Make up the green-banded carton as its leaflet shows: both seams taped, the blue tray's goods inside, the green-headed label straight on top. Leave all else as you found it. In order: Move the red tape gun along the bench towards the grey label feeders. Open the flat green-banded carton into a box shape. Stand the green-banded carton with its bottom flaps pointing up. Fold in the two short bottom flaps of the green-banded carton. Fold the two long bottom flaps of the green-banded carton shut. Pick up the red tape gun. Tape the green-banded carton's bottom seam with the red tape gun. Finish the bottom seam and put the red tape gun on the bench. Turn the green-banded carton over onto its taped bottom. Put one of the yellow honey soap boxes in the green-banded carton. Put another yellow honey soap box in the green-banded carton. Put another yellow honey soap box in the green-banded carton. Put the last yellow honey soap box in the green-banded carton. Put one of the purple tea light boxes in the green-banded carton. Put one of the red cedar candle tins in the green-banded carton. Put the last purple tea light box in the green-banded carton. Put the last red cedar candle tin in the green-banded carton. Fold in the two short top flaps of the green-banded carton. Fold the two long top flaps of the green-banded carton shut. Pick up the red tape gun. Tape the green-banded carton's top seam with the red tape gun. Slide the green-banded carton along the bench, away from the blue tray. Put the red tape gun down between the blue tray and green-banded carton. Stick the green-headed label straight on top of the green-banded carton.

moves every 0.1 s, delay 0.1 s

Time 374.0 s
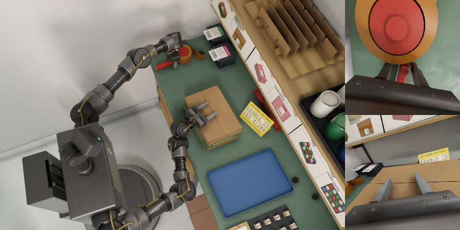C567 R544848412578519559560500420060e503845304 L494882505500600500538500408048e453800458

L501502501500500500460
L502502501500500500460
L502502501500500500460
L502502501500500500467
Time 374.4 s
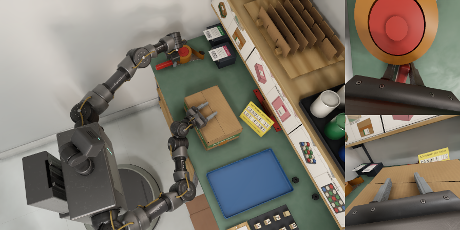C567 R544848412578519559560500420060e503845304 L494883505500600500538500408022e453799458

hold
hold
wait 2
L501488501
L502476500
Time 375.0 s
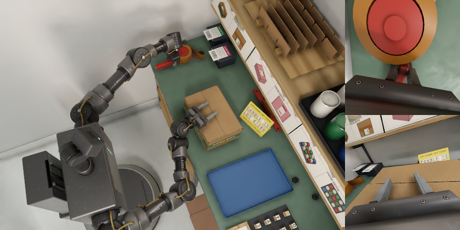C567 R544848412578519559560500420060e503845304 L494880505500600500538500408022e453799458

L506469493501496496500
L510470485503493491500
L513470481504491487500
L517466476504490483500
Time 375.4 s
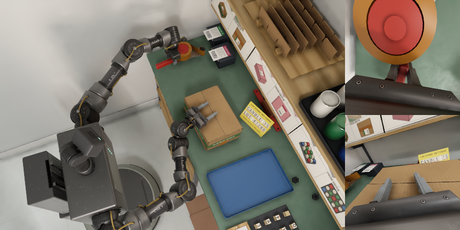C567 R544848412578519559560500420060e503845304 L496870500509600503545499411022e440788466

L521462469504487480500
L526458463503485478500
L528457461501485478500
L531459459500486479500
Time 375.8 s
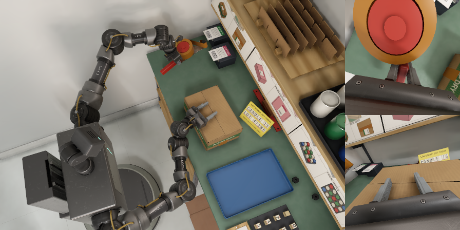C567 R544848412578519559560500420060e503845304 L503855487534594510559488420022e421785473

L534460459499486479500e488501503
L536462458498487480500
L537463458496487480500
L538464458496488480500
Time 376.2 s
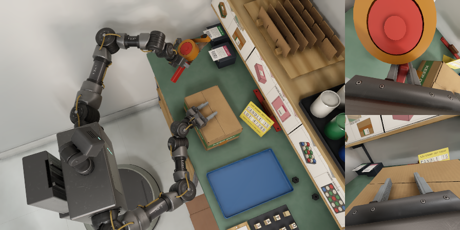C567 R544848412578519559560500420060e503845304 L515840471555582516567468433022e419785473

L539465457495488480500
L541466456494489481500
L543467455493489481500
L543469455493490482500e534489486
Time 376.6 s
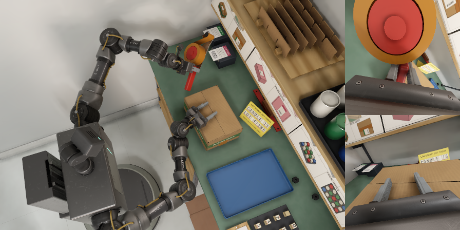C567 R544848412578519559560500420060e503845304 L529827454571568519566446448022e427782470

L543470455492490482500e537488483
L543471455491491482500e540489480
L544472454491491482500e542491477
L544474454491492483500e543493474
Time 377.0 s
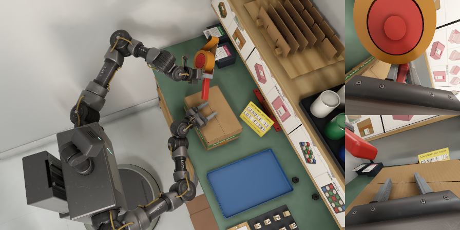C567 R544848412578519559560500420060e503845304 L544815436582553521557426464022e441778463

L545475453490492483500e545494470
L544477453489492484500e545496467
L543479452488493484500e543497465
L543480451488493484500
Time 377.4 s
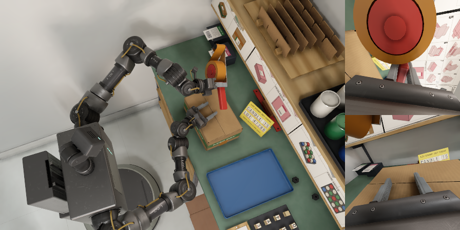C567 R544848412578519559560500420060e503845304 L560806417590538523542411483022e458777450

L543482450487494484500
L543484449487494484500
L542486448485494484500
L540490448485494484500e535511453
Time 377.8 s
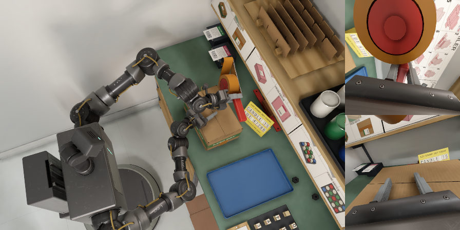C567 R544848412578519559560500420060e503845304 L576799394594522525521403507022e473780433

L539492447484494484500e532511450
L537496445483495484500e531510447
L534500443482495485500e527513444
L528506443481495485500e523516444
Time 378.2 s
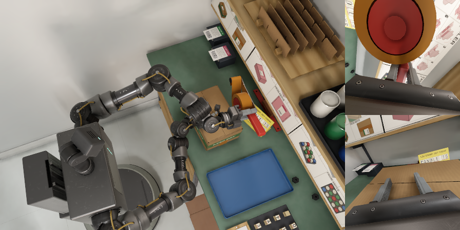C567 R544848412578519559560500420060e503845304 L587797375595511528503404528022e483784414

L523511442479495485500e522519441
L515519444478495485500e515523445
L506525445478496486500e512524448
L495533449479496487500
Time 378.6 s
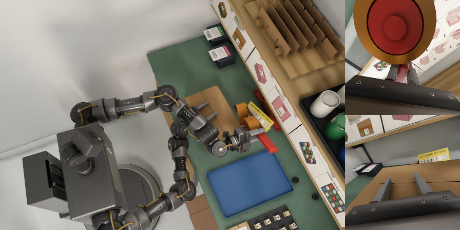C567 R544848412578519559560500420060e503845304 L592802353595502532484418555022e489792392

L486538453479496489500
L477543460480495490500
L470546465480496492500
L475535477486497494500
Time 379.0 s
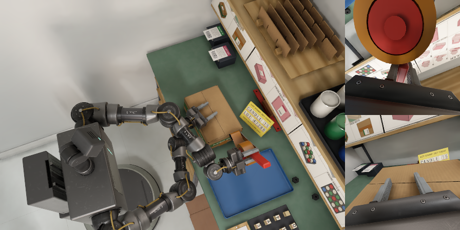C567 R544848412579519559560500420060e503845304 L584817337593500537471439573022e490804380

L488519490
L499505499
hold
hold
